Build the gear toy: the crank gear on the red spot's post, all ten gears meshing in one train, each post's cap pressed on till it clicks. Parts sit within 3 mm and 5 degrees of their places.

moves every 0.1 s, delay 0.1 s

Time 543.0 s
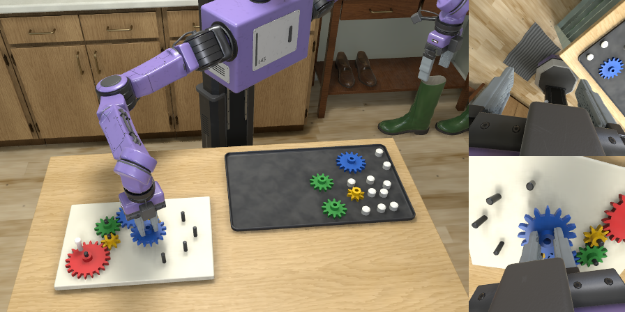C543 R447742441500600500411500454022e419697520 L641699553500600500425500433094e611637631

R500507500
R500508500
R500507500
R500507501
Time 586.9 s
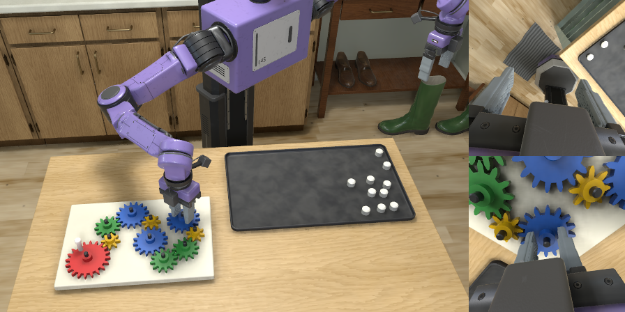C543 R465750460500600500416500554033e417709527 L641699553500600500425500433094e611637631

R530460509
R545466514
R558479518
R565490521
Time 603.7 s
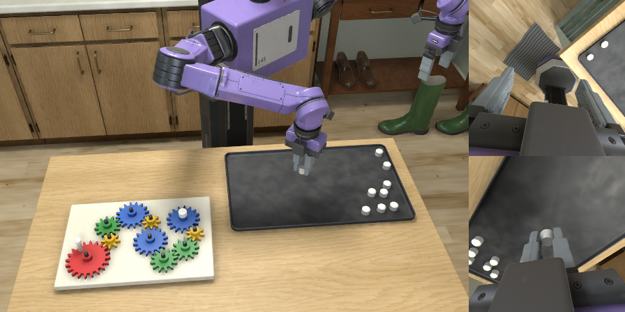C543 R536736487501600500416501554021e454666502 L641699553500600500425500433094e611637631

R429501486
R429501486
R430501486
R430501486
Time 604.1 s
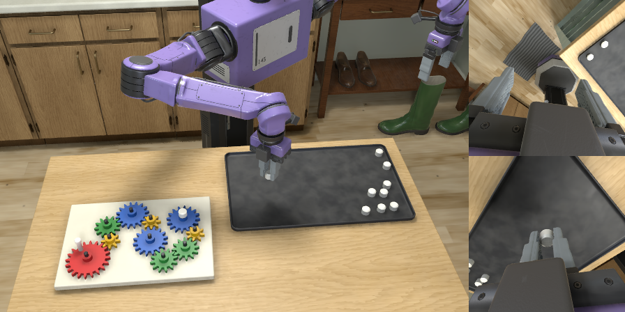C543 R516736483501600500416501554021e433679509 L641699553500600500425500433094e611637631

R431502486
R430502485e468566533
R430502485
R429501485
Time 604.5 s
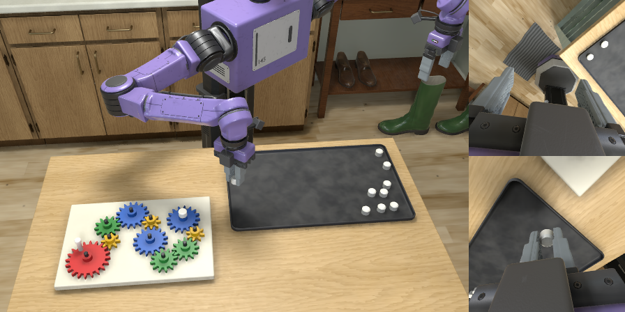C543 R494736478502600500416502554021e421701519 L641699553500600500425500433094e611637631

R429501485
R429501485e483519532
R429501485e483508530
R428501485e484501528
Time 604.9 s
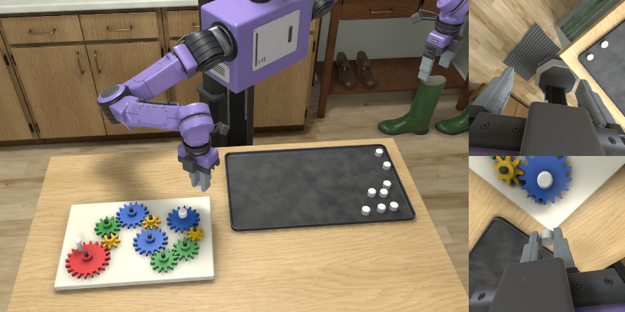C543 R472736472501600500416501554021e415710530 L641699553500600500425500433094e611637631

R428500485e486499525
R429501485e489498521
R430503486e492500517
R437509487e494502515
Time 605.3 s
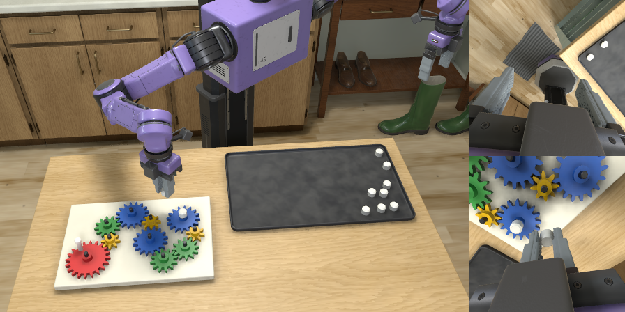C543 R449736467501600500416501554021e411710537 L641699553500600500425500433094e611637631

R446514489e496503511
R463518493e498504508
R479518496
R491513499
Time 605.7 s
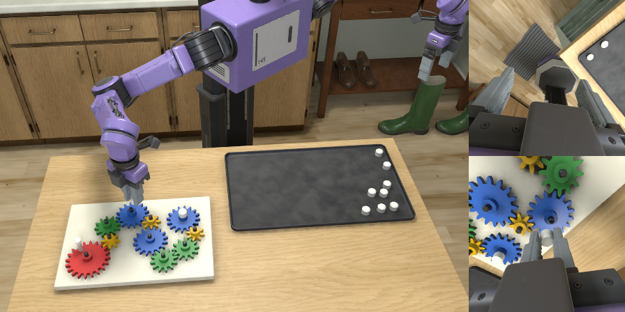C543 R432741463501600500416500554021e410712541 L640699553500600500425500433094e611637631

hold
R499502500
hold
hold
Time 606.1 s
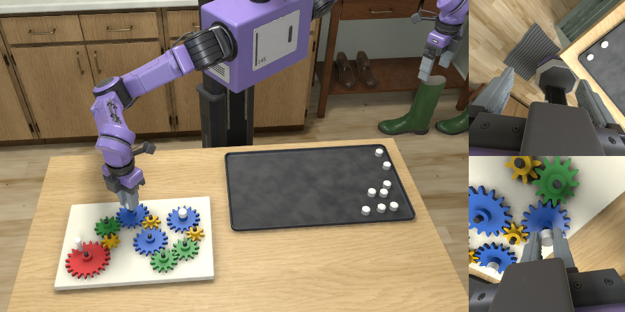C543 R431743463500600500416500554021e410713541 L641699553500600500425500433094e611637631

R501503499
R501505499
R501508499
R500509500
R500511500
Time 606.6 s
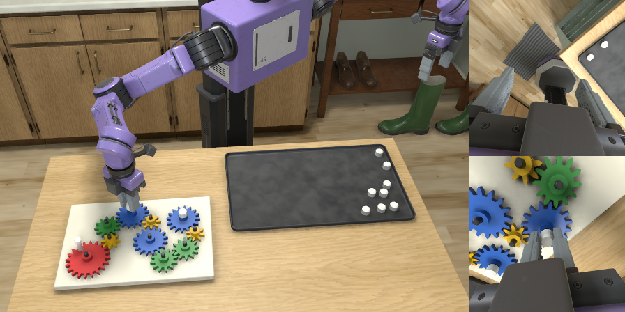C543 R431745463500600500416500554021e410713541 L641699553500600500425500433094e611637631

R500511500
R500511500
R500510500
hold
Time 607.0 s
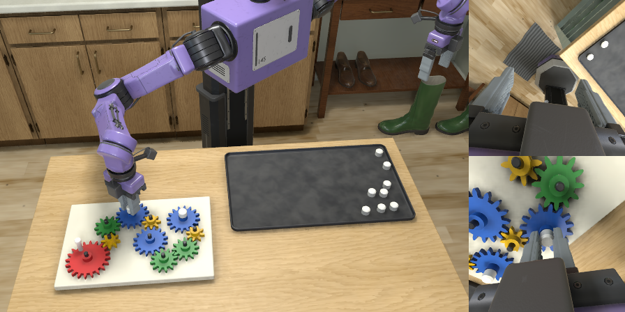C543 R431748463500600499416500554021e410714542 L641699553500600500425500433094e611637631

hold
hold
R500504500
R500500501
R500499501
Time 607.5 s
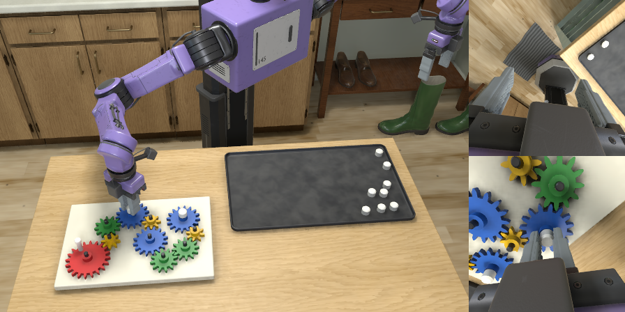C543 R431748463500600499416500554021e410714542 L641699553500600500425500433094e611637631

hold
hold
hold
R501498500501500500512
hold
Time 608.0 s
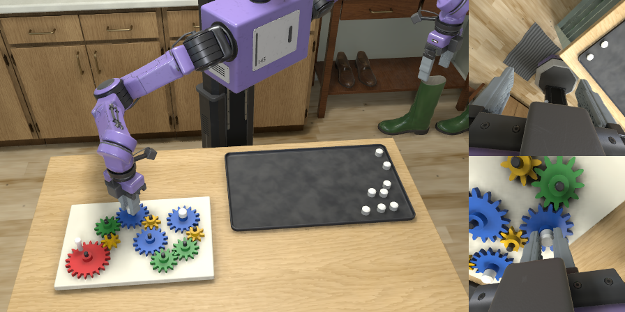C543 R431748463500600499416501554021e410714542 L641699553500600500425500433094e611637631

hold
R500500501
R500496500
R500490500e500498498
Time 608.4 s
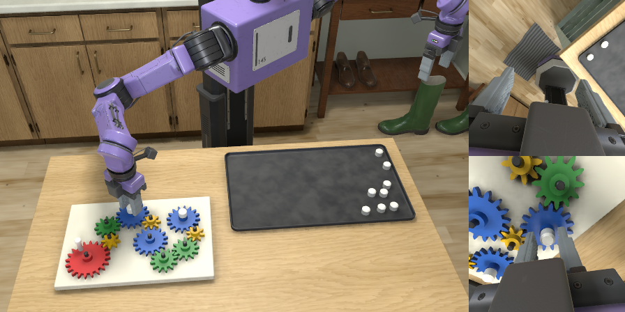C543 R432747463500600500416500554033e410714542 L641699553500600500425500433094e611637631

R508479503e499492496
R521471508502501499500e497484495
R538470515503502498500e496478494
R552478520505503497500e497478492
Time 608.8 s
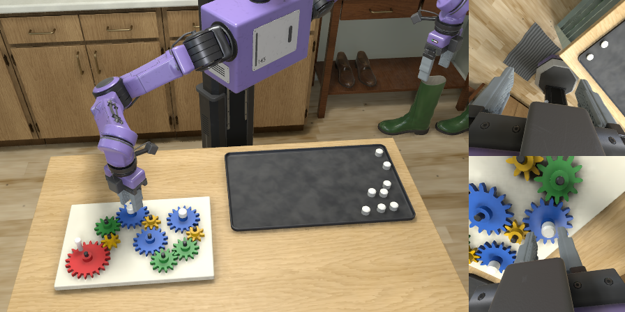C543 R435741464501600501416500554033e409709540 L640699553500600500425500433094e611637631

R562487524505504497500e499482491
R567495525506504496500e501485489
R569498526506504496500e504487485
R570500526506504496500
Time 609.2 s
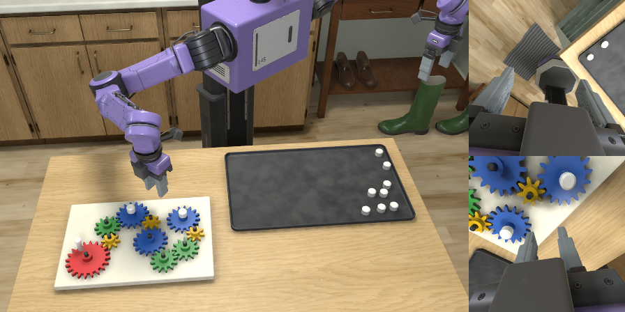C543 R455736472504600506418500558033e410704537 L641699553500600500425500433094e611637631

R570500526505503496500
R570500526505503496500
R570500526505503495500
R570500527505504495500
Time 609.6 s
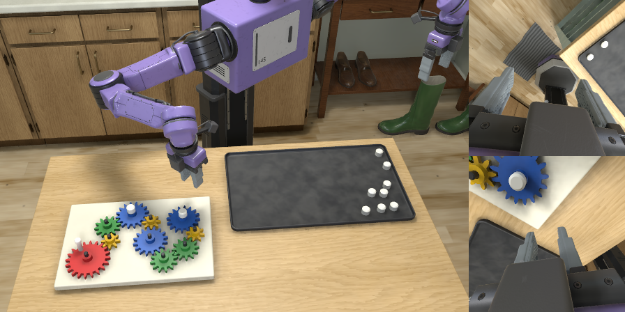C543 R477736481508599511420499561033e413699529 L641699553500600500425500433094e611637631

R569500526505504495500
R569500526505504495500
R569499526505504495500
R570499526505504495500
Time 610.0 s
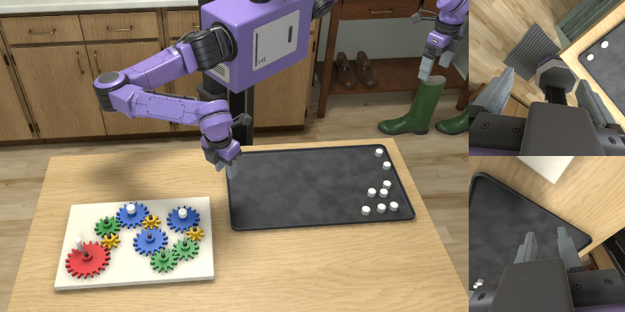C543 R499736489513598517423499564033e420694519 L641699553500600500425500433094e611637631

R570499526505504495500
R570500526504504494500
R570500526504504494500
R570499526504504494500
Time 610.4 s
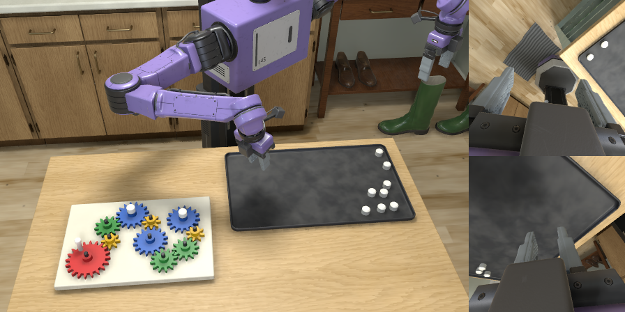C543 R522736498518596521426499567033e433686508 L641699553500600500425500433094e611637631

R570499525504504495500
R570499525504504495500
R570499525504504494500
R570499525504503494500e556489483
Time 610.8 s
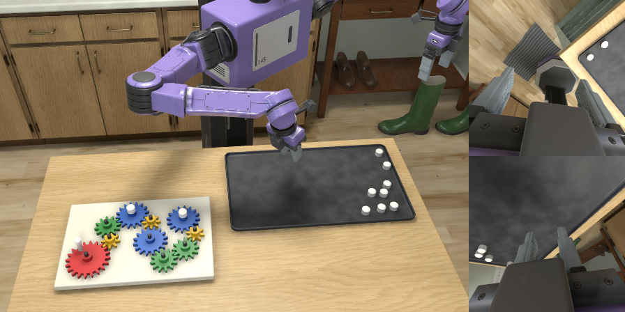C543 R544736507523594525429499570033e450679500 L641699553500600500425500433094e611637631

R570499525504504494500e557491487
R570499525504504494500e558495490
R570499525504504494500e559496494
R570499525504504494500e559498498
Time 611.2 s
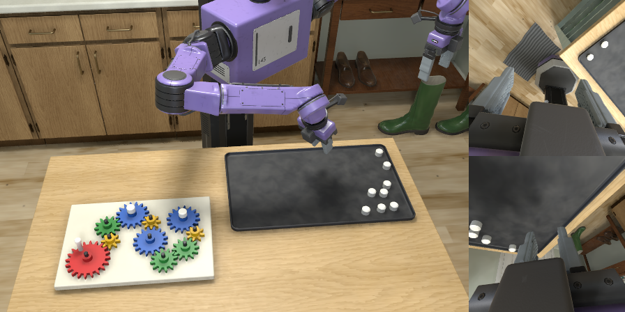C543 R570736516530591529432499573033e470677496 L641699553500600500425500433094e611637631

R570499526504504494500e560494503
R570499526504504494500e560488509
R569502525504504494500e562481516
R568508524504504494500e561486519
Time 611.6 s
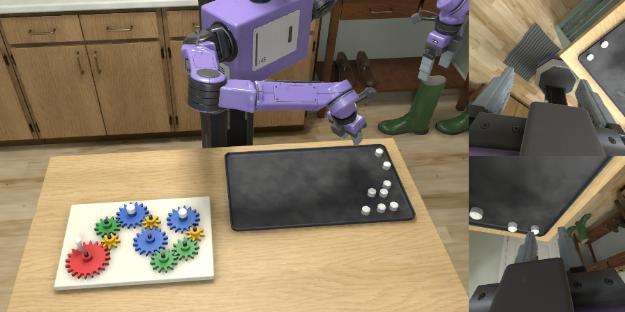C543 R589735524535588532434499575033e490674498 L641699553500600500425500433094e611637631

R560519520503504494500
R547531515503504494500
R530536509503504494500
R515532503
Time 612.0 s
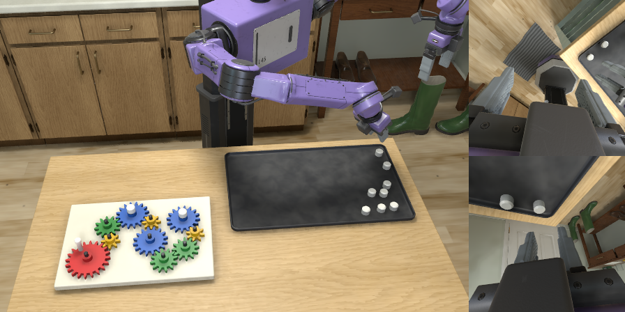C543 R608742531541585534437499578033e505675503 L641699553500600500425500433094e611637631

R506522500
R501511499500501498500
hold
R500501500
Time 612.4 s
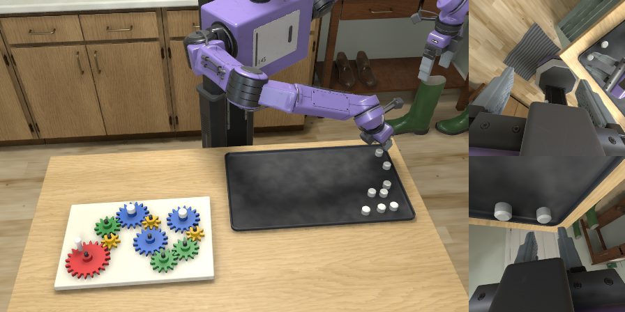C543 R610749532544583534439500579033e506678503 L641699553500600500425500433094e611637631

hold
hold
R499504499
R499508499
R499513499e499510498
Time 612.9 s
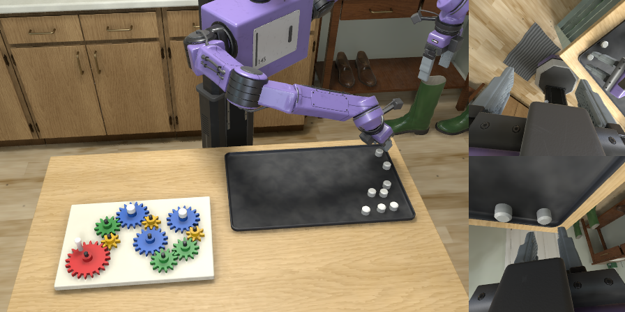C543 R610750531544583534439500579033e506679503 L641699553500600500425500433094e611637631

R499516499
R499516500
R499513500
hold
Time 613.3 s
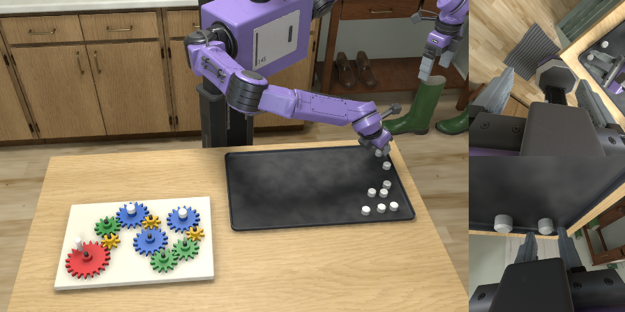C543 R610755531544583534439500579033e507682503 L641699553500600500425500433094e611636631

R500503500
hold
R500501500500500500467
R500500500
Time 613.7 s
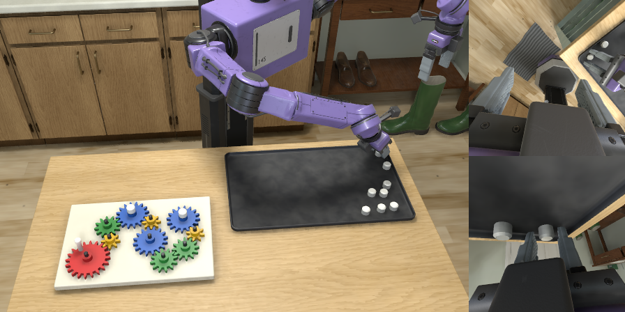C543 R610756531544583534439500579033e507682503 L641699553500600500425500433094e611636631

hold
hold
R500499500
R500492500
R499482500
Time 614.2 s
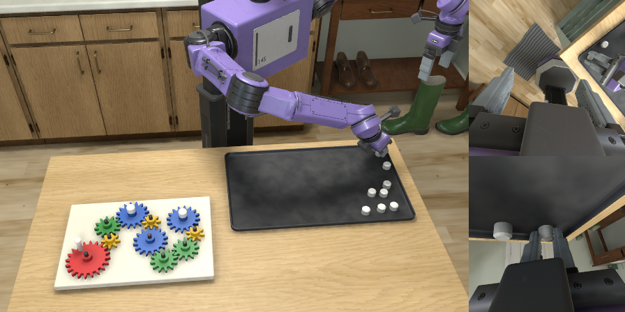C543 R610756531544583534439500579021e507682503 L641699553500600500425500433094e611636631

R496465499
R490452496e483476497
R476448489e468475493
R461453483e454479489
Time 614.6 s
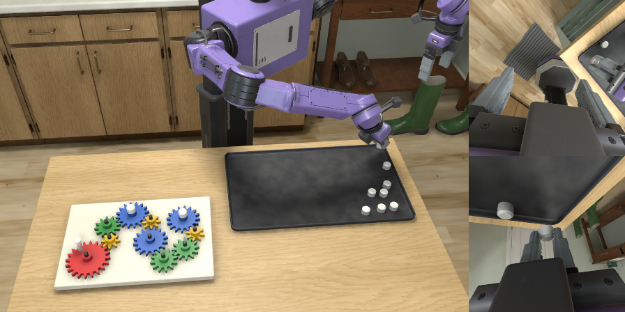C543 R607743530545583534439500579021e502675502 L641699553500600500425500433094e611637631

R446468477e442486487
R437482473e434495487
R432494472e432502490
R432498471e431507494
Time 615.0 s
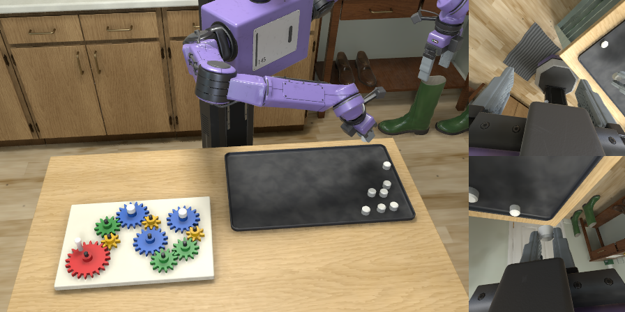C543 R589734521545583534440501580021e482672497 L641699553500600500425500433094e611637631

R432500471e431510499
R431501471e433514504
R431501471e433517509
R431501471
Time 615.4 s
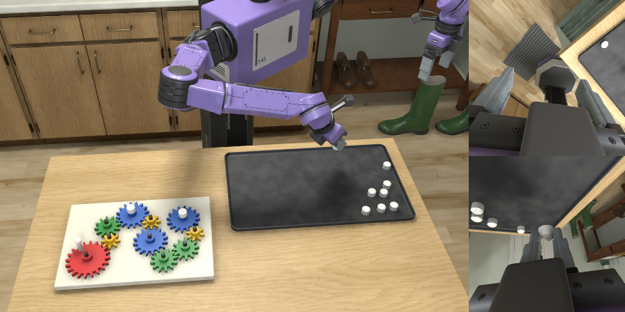C543 R567734512545583534439500580021e459676498 L641699553500600500425500433094e611637631

R431501470
R431501470
R431501470
R431501471
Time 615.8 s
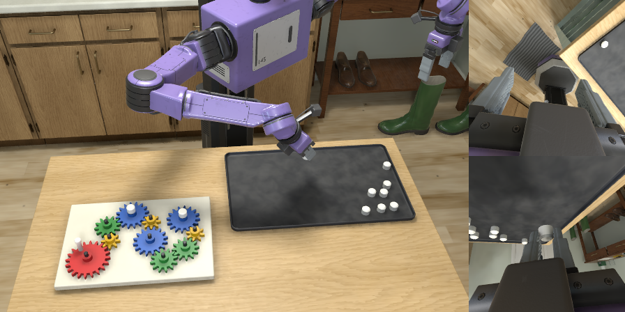C543 R545734502545582534439501580021e438682504 L641699553500600500425500433094e611637631

R431502471
R431501471
R431501470
R431501470
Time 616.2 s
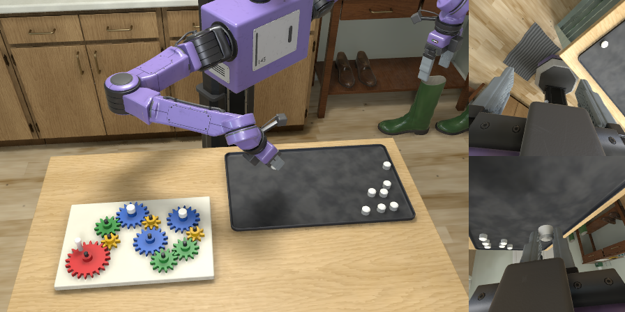C543 R522734492545582534439501580021e424692515 L641699553500600500425500433094e611637631

R431501470
R431501470
R431501470
R431501470
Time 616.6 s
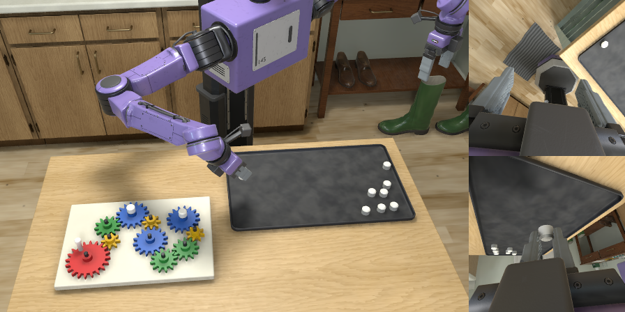C543 R500734482545582534439501579021e417699523 L641699553500600500425500433094e611637631

R431501471
R430501471
R430501471
R430502470
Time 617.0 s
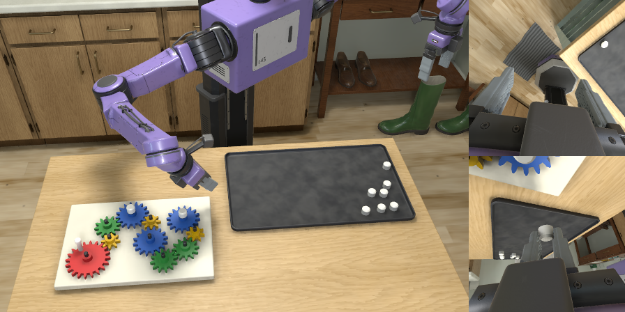C543 R478734472545582534439500579021e415701527 L641699553500600500425500433094e611637631

R431502470
R432503471
R438508473
R446514477
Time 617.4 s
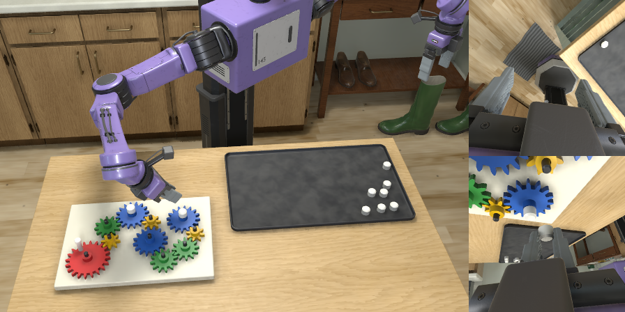C543 R456735462545582534439500579021e415699525 L641699553500600500425500433094e611637631

R462519484
R478519491
R490514497
R497507499
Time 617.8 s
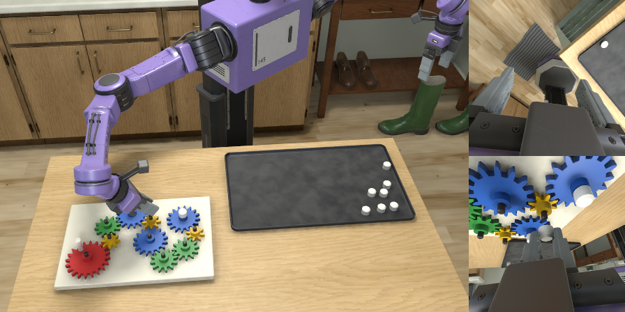C543 R446741458545582535439500579021e417698523 L641699552500600500425500433094e611637631

hold
hold
hold
R500503500
R500505500
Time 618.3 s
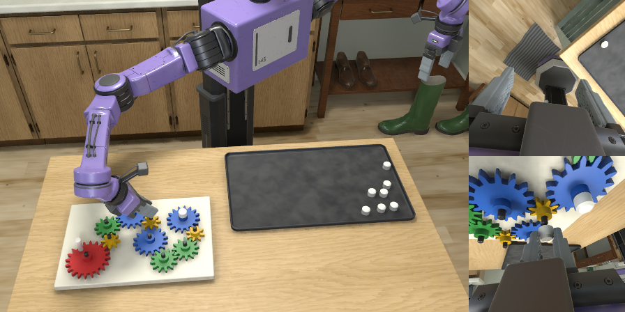C543 R446741458544583534439500579021e417698523 L641699553500600500425500433094e611637631

R500508500
R500509500
R500511500
R500511500
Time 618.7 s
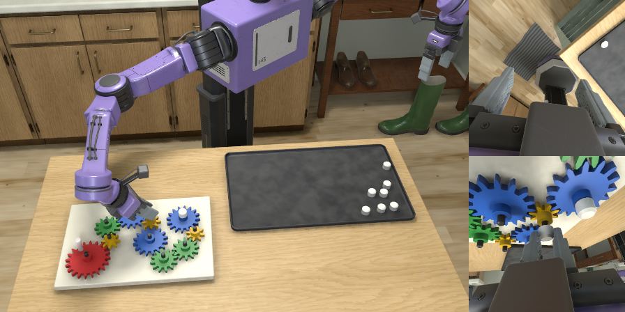C543 R446744457545583534439500579021e417698523 L641699553500600500425500433094e611637631

R501510501
R501508501
R501507501
hold
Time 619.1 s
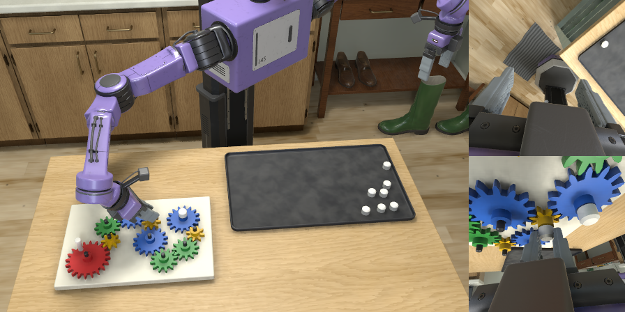C543 R446746458545583534439500579021e417698523 L641699553500600500425500433094e611637631

hold
hold
R500503500
R500499500
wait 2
